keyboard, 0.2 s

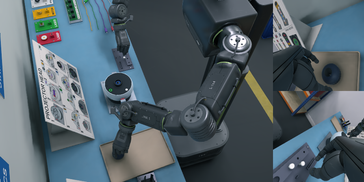R -72 1135 990, -20 97 -11, 44 -1 -90, 10, tips 12 24 105, 12 55 106, 6 37 62, -8 34 55, -18 33 50. L -72 1148 474, 0 100 0, 39 0 92, 41, tips 12 -3 105, 13 -76 105, 5 -37 62, -8 -33 56, -18 -33 50. Base. Camera 1202, 0 83 55, 100 0 0

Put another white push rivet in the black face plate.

R> f3 w1
